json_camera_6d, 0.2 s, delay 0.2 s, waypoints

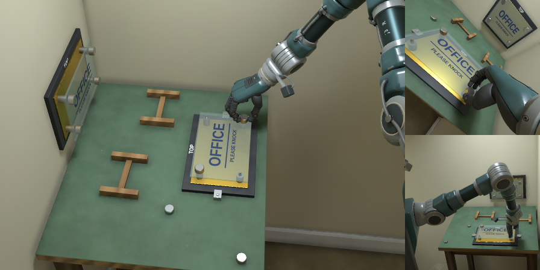R 116 -52 1430, -2 68 73, -100 5 -7, 20, tips 23 28 124, 23 63 124, 6 64 124, -10 43 56, -22 42 51. Base. Camera 1919, 1 -68 -73
{"arm": {"position": [0.116, -0.052, 1.430], "rotation": [0.083, 0.732, -0.676, -0.996, 0.048, -0.070], "gripper": 0.020, "thumb": [0.023, 0.028, 0.124], "index": [0.023, 0.063, 0.124], "middle": [0.006, 0.064, 0.124], "ring": [-0.010, 0.043, 0.056], "little": [-0.022, 0.042, 0.051]}, "base": [0.000, 0.000, 0.000]}

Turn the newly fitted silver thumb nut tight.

{"arm": {"position": [0.116, -0.051, 1.430], "rotation": [0.693, 0.535, -0.483, -0.721, 0.497, -0.483], "gripper": 0.018, "thumb": [0.023, 0.030, 0.124], "index": [0.023, 0.064, 0.124], "middle": [0.006, 0.065, 0.124], "ring": [-0.010, 0.043, 0.056], "little": [-0.021, 0.042, 0.051]}, "base": [0.000, 0.000, 0.001]}
